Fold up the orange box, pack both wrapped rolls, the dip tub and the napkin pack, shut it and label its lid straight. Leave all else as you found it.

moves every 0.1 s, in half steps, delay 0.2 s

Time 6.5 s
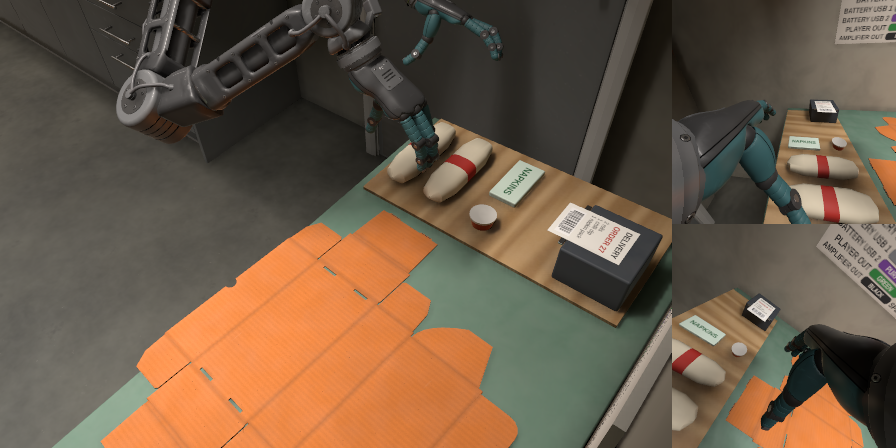C548 R516645422500600500574500433096t515488623i521606624m504606625r487607622e416638446 L541655484495579439406517530096t515536606i521370607m504370608r487369604e573655589

L496520505496496507500e511490505
L497510503e505494504
L499504502499500502500
L500500500
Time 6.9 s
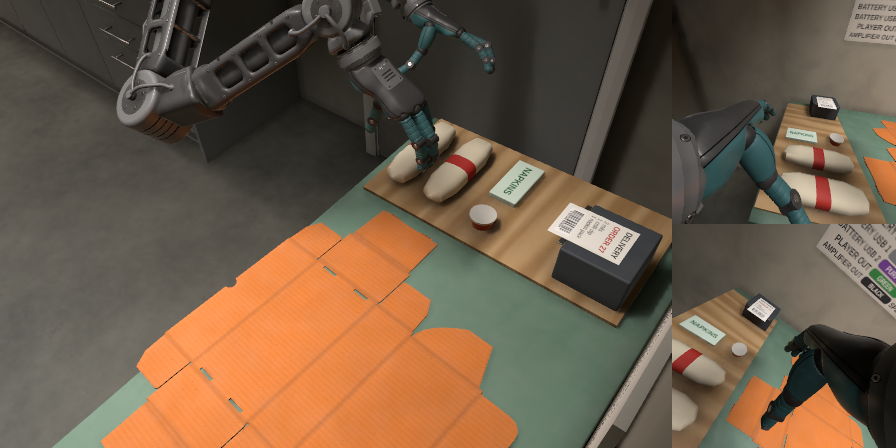C548 R516645422500600500574500433096t515488623i521606624m504606625r487607622e416638446 L540660485492576435404512526096t515536606i521370607m504370608r487369604e576653591

hold
hold
R500508506499484496500t500505501i500495501m500494500r500494500 L500512500t500496504i500505505m500505505r500506505
R500518515499468491500t500512501i500488501m500488500r500488500 L500528500502500501500t500495505
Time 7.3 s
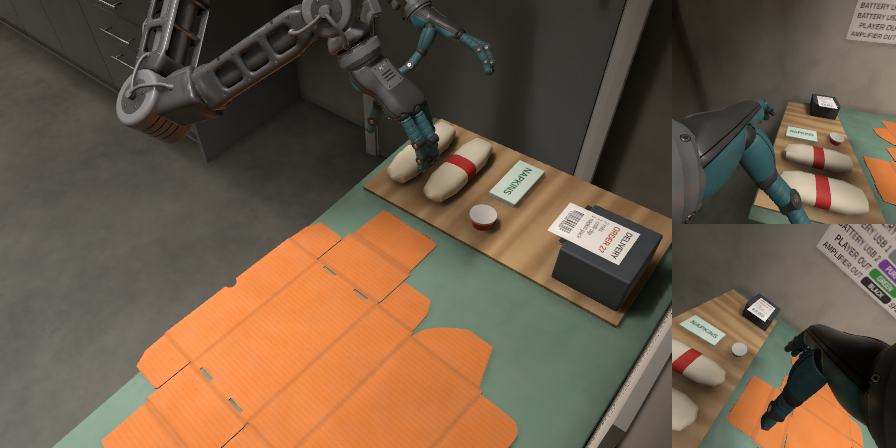C548 R516645422500600500574500433096t515488623i521606624m504606625r487607622e416638446 L540660485492576435404512526096t515536606i521370607m504370608r487369604e576653591

R499522518499464491500t500513501i500486501m500488500r500488500 L498542501i500505504m500505504r500505504
R499522516499464491500t500513500i500489500m500488500r500488500 L498546501m500501500r500502502e496506513
R502520515499464491500t500512500i500489500m500488500r500488500 L500532500t500498501i500504502m500502501
R502520515499464491500t500512500i500489500m500488500r500488500 Lt500501500i500501500m500501501
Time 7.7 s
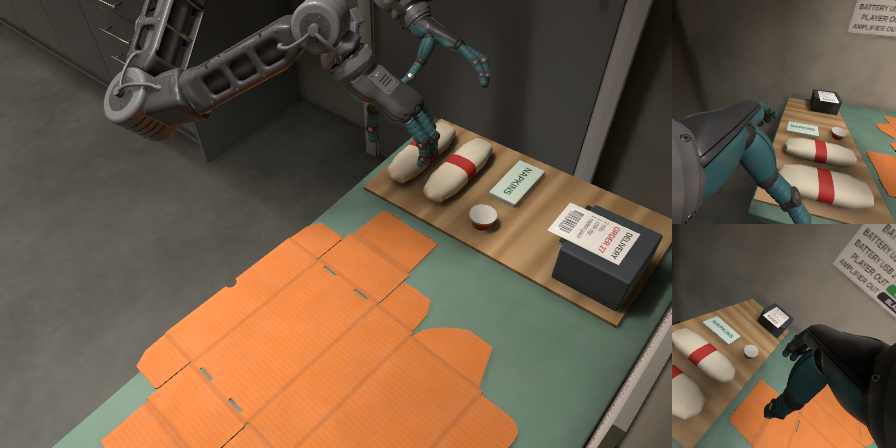C548 R516650425507600500588494453075t515502624i521591626m504593625r488593622e409639450 L539668485491576436404511526096t515532611i521376612m504375613r487375609e575654594

R500520515499462489500t500513500i500489500m500488500r500488500 Lt500499500i500502501m500501500
R500522515499462489500t500501500i500500499m500499500r500495500 Lt500495503i500503502m500502501
R500522515499464491500t500509499i500495499m500498499r500495500 Lt500499500i500499499m501500500
R500520515499464491500t500502500i500495500m500495500r500496500 L502500501t500497502i500501500m500501501
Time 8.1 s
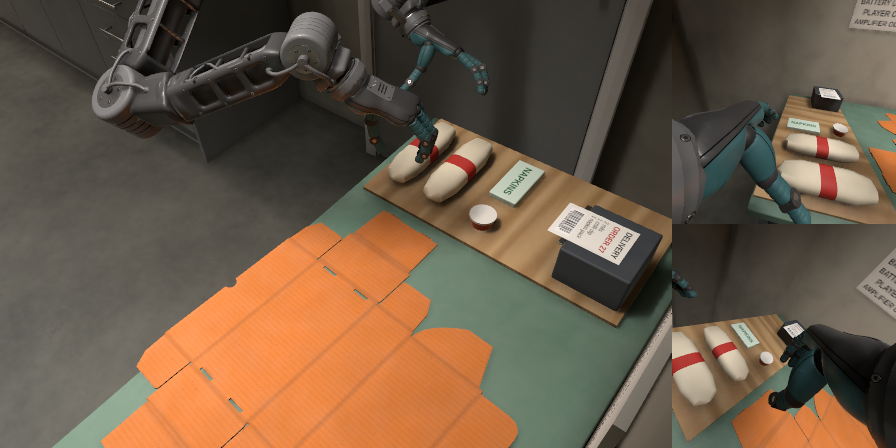C548 R516654428514599501597487480049t515515624i521579625m504579625r488579622e403639453 L539670485491576436404511526096t515530612i521379614m504376613r487375610e575654594

R500520513499464489500t500503500i500495500m500495500 Lt500502499i500497498m500499500
R500522513499464489500t500501500i500497500m500496500
R500522515497464491500t501510499i500495500
R498520512497464489500t502522495i500489498m500495498
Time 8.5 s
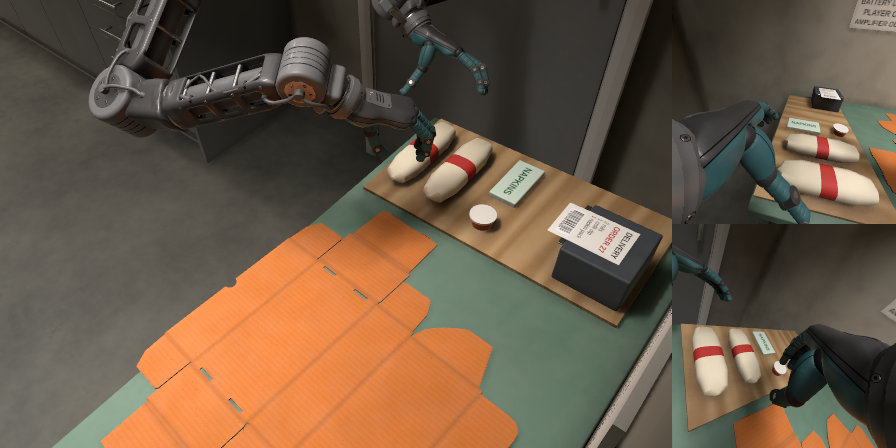C548 R517659432520598504598480507042t515518624i521575625m504576625r488575622e402641455 L540670485491576436404511526096t515529612i521377612m504376614r487375610e575654594

R491518501500470485500t500504500i500498500m500498500
R481514488504480480500t499492502i500504501m500500501
R468508474506490473500
R458502460508498467500t499492501
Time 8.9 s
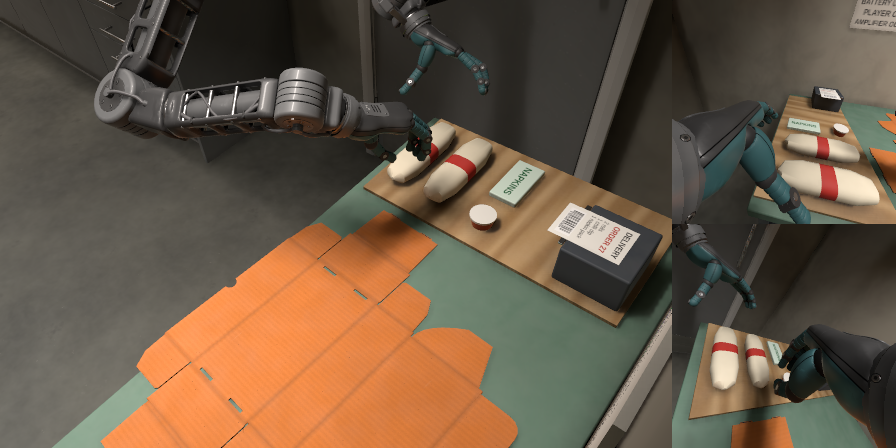C548 R515663432530595509591469527030t516527624i521570625m504573625r488575622e402644458 L540670485491576436404511526096t515530612i521377612m504376614r487375610e575654594

R454502452509502465500t500497500
R454502452509504463500
R456502453509504463500
R456504453511504466500
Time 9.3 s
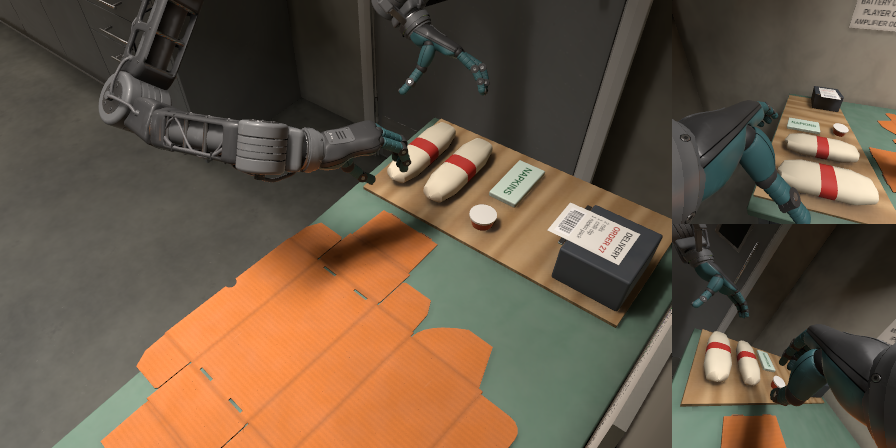C548 R506663423554583515579444524040t515519625i521574626m504574625r488575622e399652468 L540670485491576436404511526096t515530612i521377612m504376614r487375610e575654594

R456504453511504466500
R456502453509504463500
R456502453509504463500
R456504453511504466500
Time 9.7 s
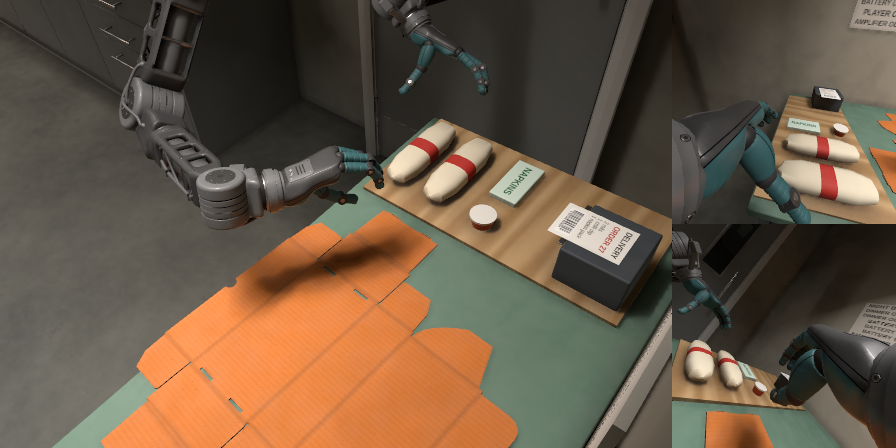C548 R497663413575564519561423517040t515519625i521574626m504574625r488575622e404659474 L540670485491576436404511526096t515530612i521377612m504376614r487375610e575654594

R454504452511502466500
R457504455508502467500e530504484
R475504473505502478500
R492502491
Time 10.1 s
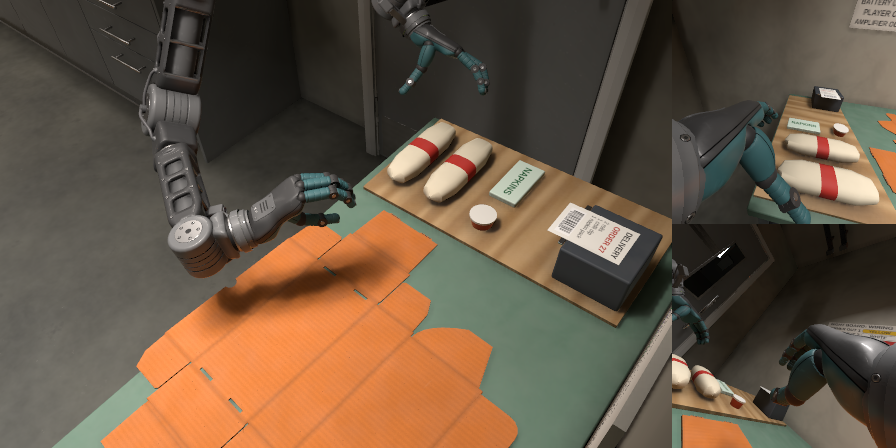C548 R488663404589540521539408509040t515519625i521574626m504574625r488575622e412662472 L540670485492576436404511526096t515530612i521377612m504376614r487375610e575654594

hold
hold
hold
B503500494
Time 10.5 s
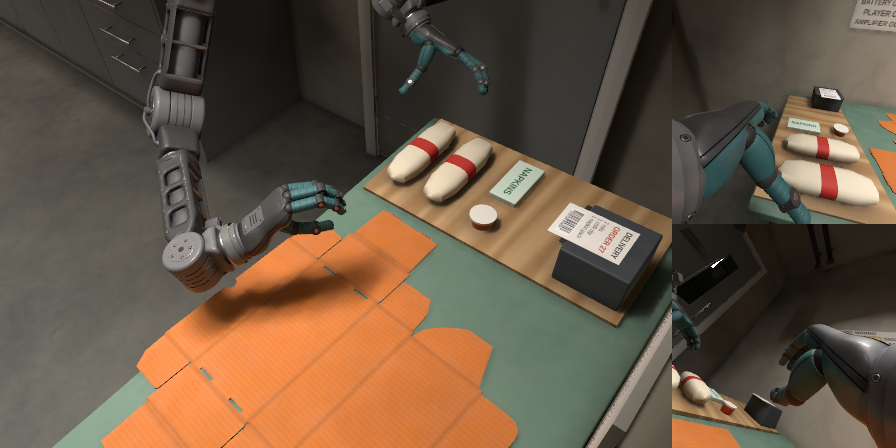C548 R487663403591537521536407509040t515519625i521574626m504574625r488575622e413662472 L540670485491576436404511526096t515530612i521377612m504376614r487375610e575655594

B508500485
B515500474
B521500463
B526501453
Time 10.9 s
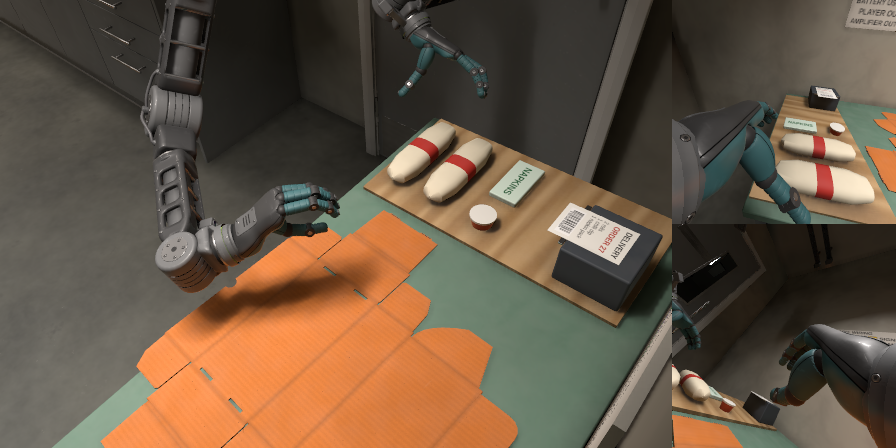C548 R483663400591537517537407507040t515519625i521574626m504574625r488575622e411662472 L538670481489576436405511530096t515530612i521377612m504376614r487375610e579655588

B531503445
B536504437
B540506431
B542509426
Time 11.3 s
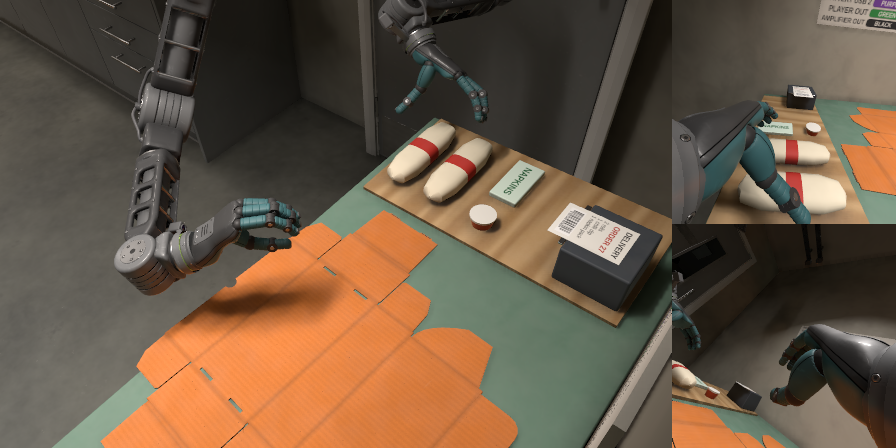C548 R466663392593537502537407501040t515519625i521574626m504574625r488575622e407662475 L534670462479576439411511545096t515530612i521377612m504376614r487375610e591655561

B543511423
B544514421
B543517421
B541519423
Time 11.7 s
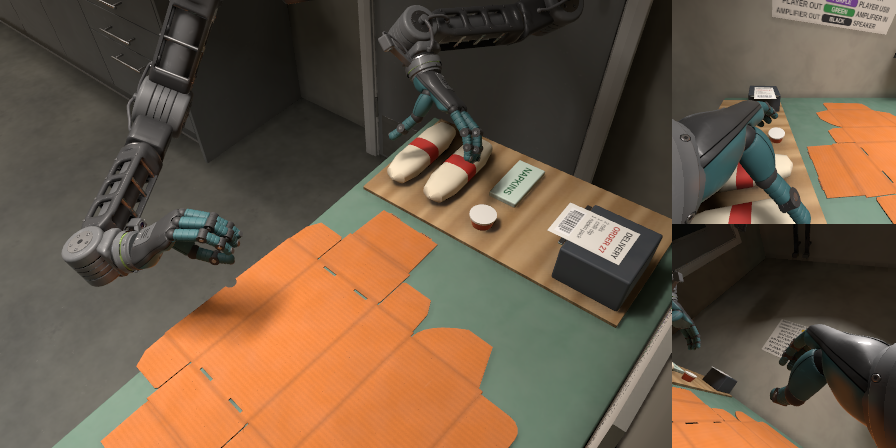C548 R446663387591537483537407494040t515519625i521574626m504574625r488575622e405662479 L527670442467576444422512562096t515530612i521377612m504376614r487375610e601655533

B538521426
B535522430
B530521436
B525519444
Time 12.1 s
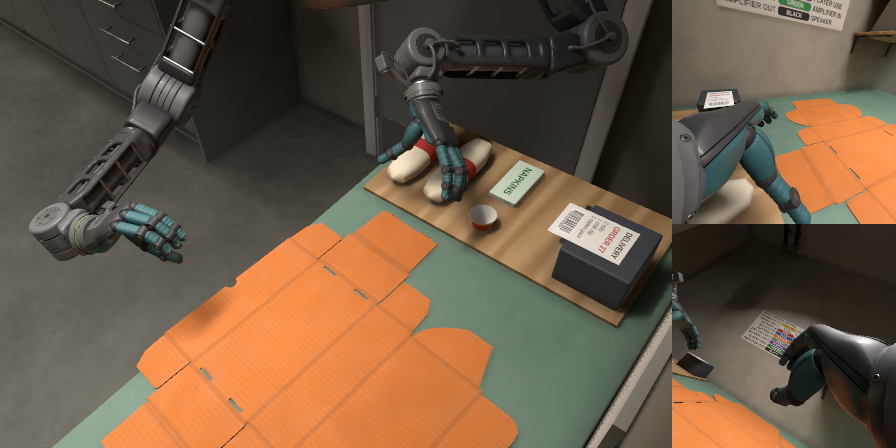C548 R425663390584537461534407484040t515519625i521574626m504574625r488575622e408662491 L517670423454576454441511580096t515530612i521377612m504376614r487375610e612655487

B520517452
B516515461
B511511471
B507507482
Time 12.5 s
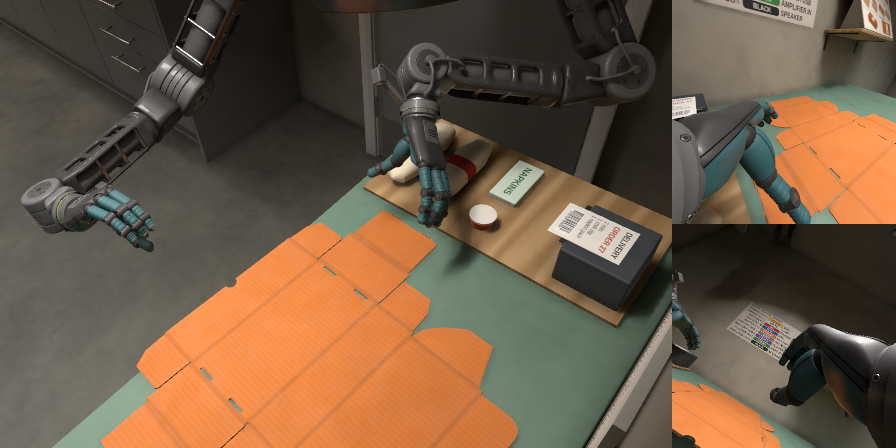C548 R414663397577537448531407479040t515519625i521574626m504574625r488575622e413662499 L510670416447576462453511588096t515530612i521377612m504376614r487375610e613655464

hold
hold
hold
hold
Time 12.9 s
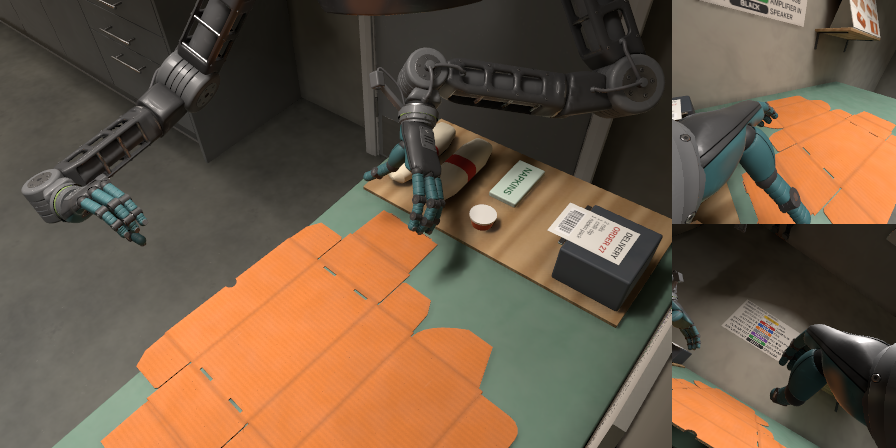C548 R412663399576537446530407479040t515519625i521574626m504574625r488575622e414662500 L508670414446576464456511589096t515530612i521377612m504376614r487375610e613655460

hold
R504532495 L499532498504500493500
R507566492 L499564498510500486500
R512582489 L499578498514500483500e485508502
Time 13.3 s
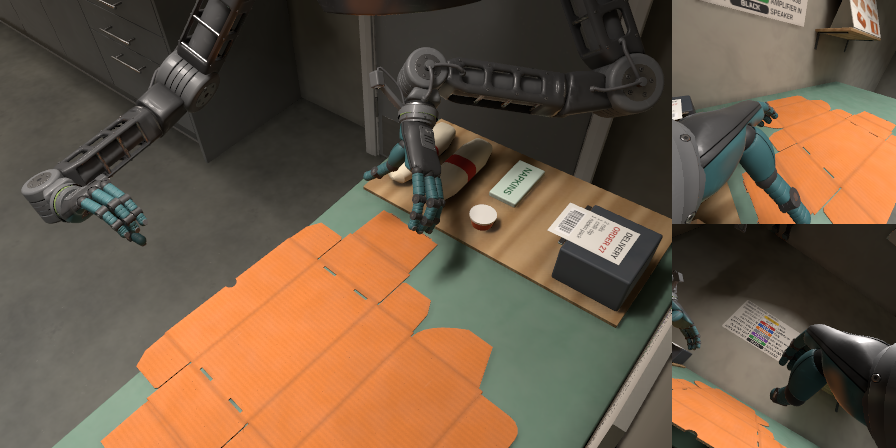C548 R412665398575537446531407479040t515519625i521574626m504574625r488575622e414662500 L508672414448578465456511589096t515530612i521377612m504376614r487375610e613655460

R510584486 L497574495511502485500e484504497
R511586485 L497556495507502490500
R514584483500502500500 L499536498504500493500
R519578479 L502528501
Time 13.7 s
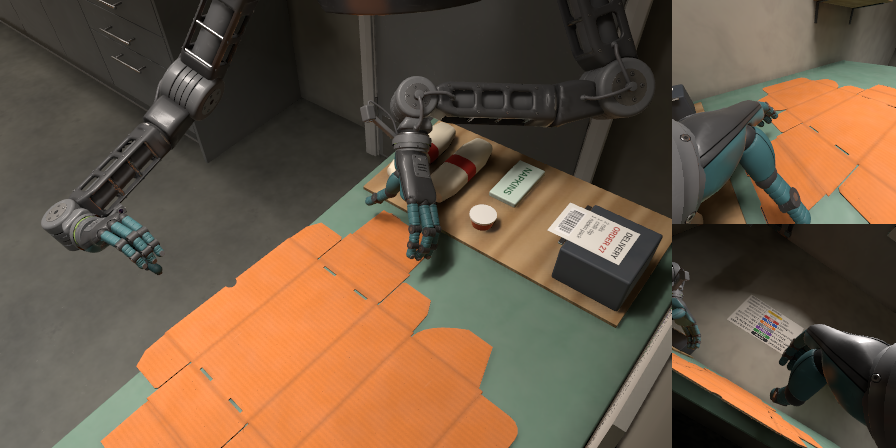C548 R415684396576537446530407479040t515519625i521574626m504574625r488575622e417662492 L508688413456585471458509590096t515530612i521377612m504376614r487375610e610657461

R522566475 L502528501
R514538481 L500530500
L498530499
L499520502
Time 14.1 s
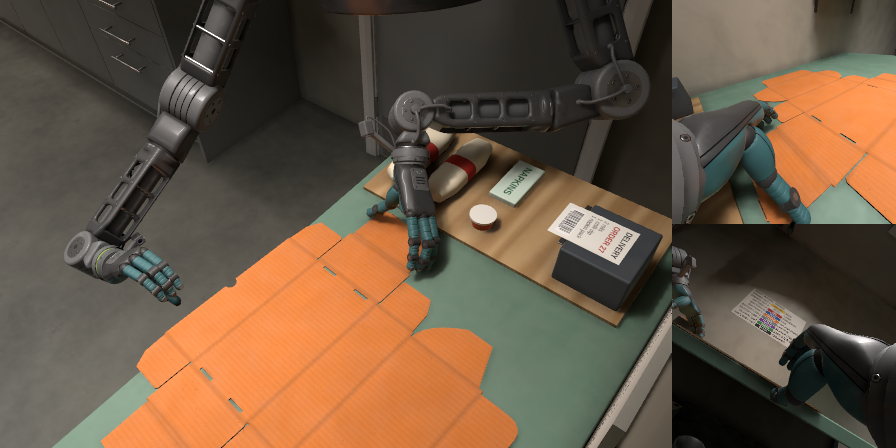C548 R419697391576536446530407479040t515519625i521574626m504574625r488575622e420660481 L508694413458586472458509590096t515530612i521377612m504376614r487375610e609658462

Lr500504503
Lt499496503i500501501m500501501r499507505
Lt499494504i500502502m500502501
hold
Lt498493504i500502501m500502501
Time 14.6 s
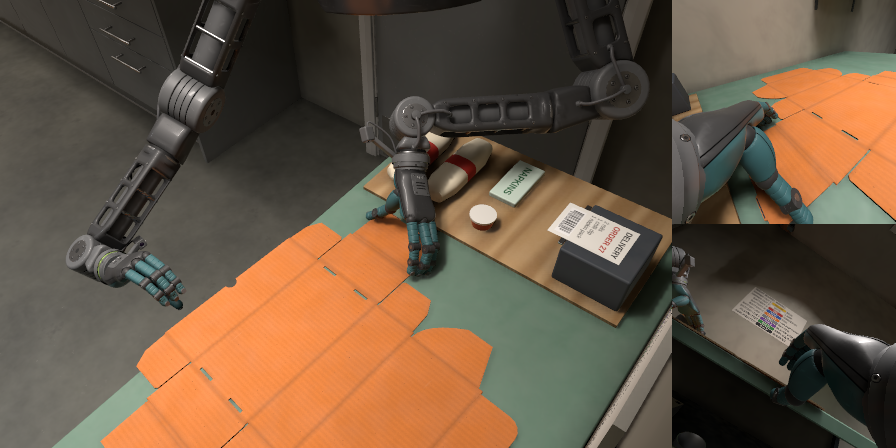C548 R419697391576537446530407479040t515519625i521574626m504574625r488575622e420660481 L508695413458586472458509590096t517532611i521377613m504377614r490375610e609658463

Lt498494503r498507504
R497500503 Lt498496503
Lt498497502i500499499
Lm500499500
Lt497497502m500498499r498501499
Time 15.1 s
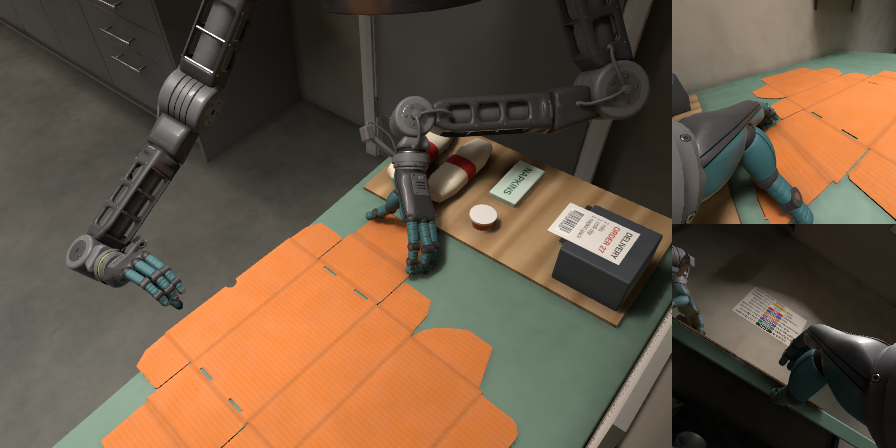C548 R419697392576537446530407479040t515519625i521574626m504574625r488575622e420660481 L508695413458586472458509590096t518531612i521379614m504379615r490375611e610658463

Lt497498501i500499500
L498510501500506500500e508492494
L499508502500520500500i500499500
L501506504500532500500
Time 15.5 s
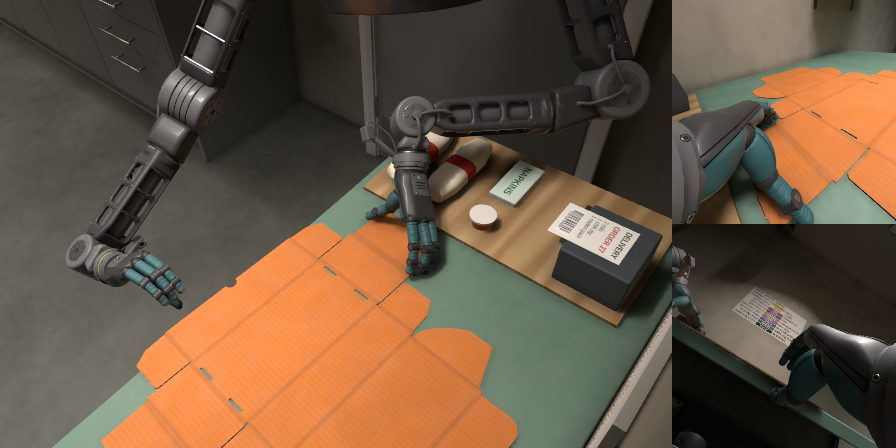C548 R419697392576537446530407479040t515519625i521574626m504574625r488575622e420660481 L508695413456586474460508591096t518531612i521378613m504377614r489373608e610657462

R502500501 L505504506500536500500m500501501r499507506
L501504509500530500500t497499500m500501501r499509507
L494504513500518500500
L483506522
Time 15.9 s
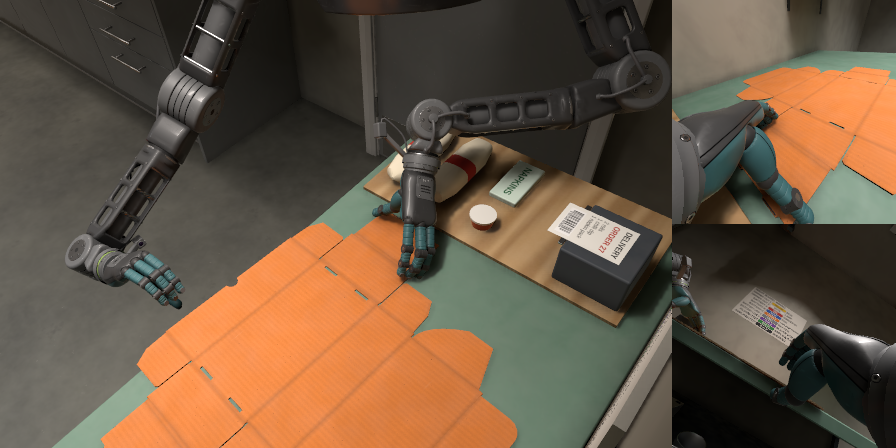C548 R419697391576537446530407479040t515519625i521574626m504574625r488575622e420660481 L508695414452586484481508598096t518530612i521377613m504376614r489374610e618653461

L474508530502502501500e482510499
L468508536502498501500m500500499r499500498e471516499
L465508539504494501500e465520504
L464508541504494501500
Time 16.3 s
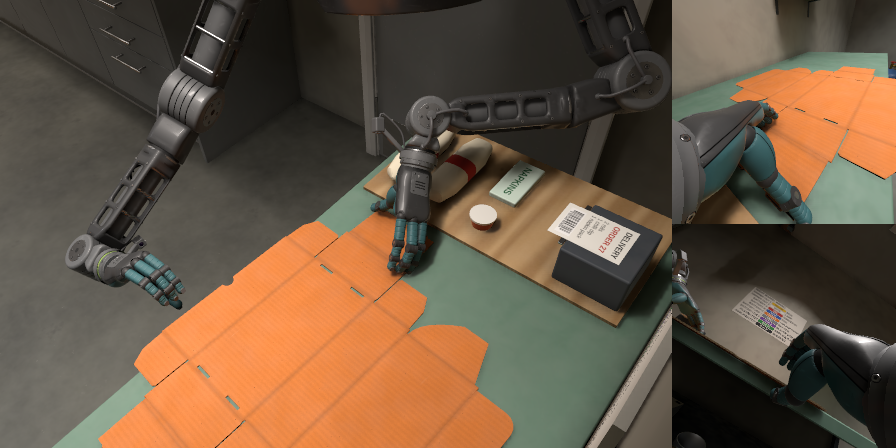C548 R419697391576537446530407479040t515519625i521574626m504574625r488575622e420660481 L504695419452586484483509598096t516530612i521377613m504377614r488375611e615654460

L465508539502494501500t499498502i500501501
L465506539500494500500t499496502i500502500m499502501r500501500
L465506539500494500500t499496503i500502501
L465508539500492500500t498497502i500501500
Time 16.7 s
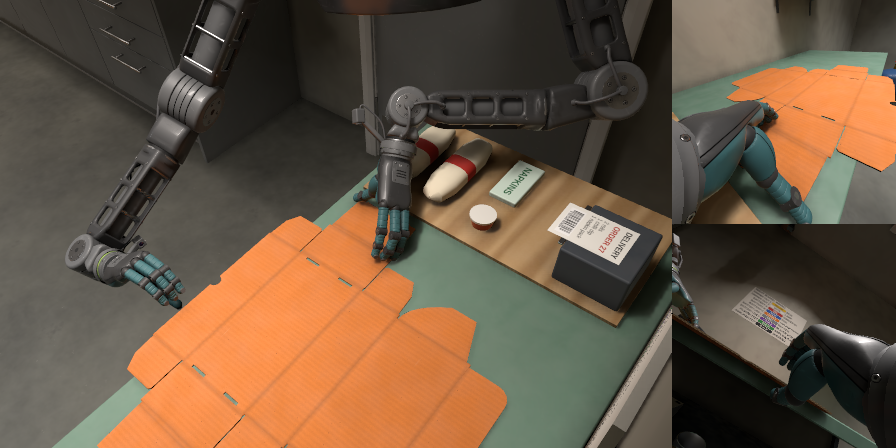C548 R419697391576537446530407479040t515519625i521574626m504574625r488575622e420660481 L497695426452586483478508597096t517529613i521378614m505375613r487373608e606659462

L464508541500492500500t498497502r500501500e455520509
L464508541501494498500r500500501
L465506539502494499500t499500500r499500500
L474504532502494501500t500505497i500497499m499502501r499505504
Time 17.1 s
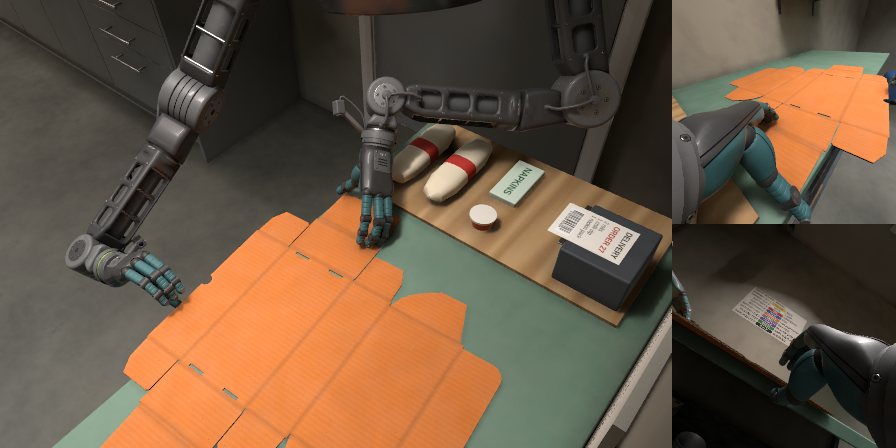C548 R419697391576537446530407479040t515519625i521574626m504574625r488575622e420660481 L490695434454586479473509596096t515526615i521379614m505374613r488370606e597663464

L486504517r499508505
Lm499503502r499508506
Lt500501499r499509506
Lr499510507
